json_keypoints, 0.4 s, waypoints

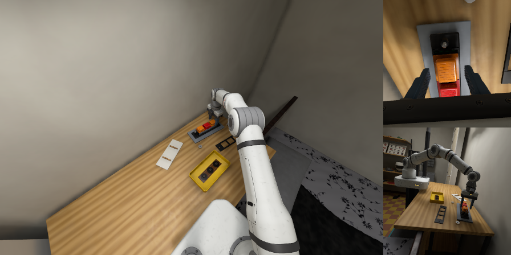R 537 540 960, 0 -1 -100, -21 -98 1, 59. Base. Head 45 50. Camera -21 205 1633, 46 45 -77, 71 -71 0
{"arm": {"points": [537.1, 541.4, 1079.8, 545.2, 579.2, 959.5, 528.6, 501.6, 960.2]}, "base": [0.0, 0.0, 0.000], "head": [0.783, 0.871]}

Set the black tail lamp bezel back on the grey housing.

{"arm": {"points": [535.9, 489.5, 1099.7, 544.6, 529.9, 979.4, 526.9, 447.2, 980.1]}, "base": [0.2, 0.0, 0.000]}
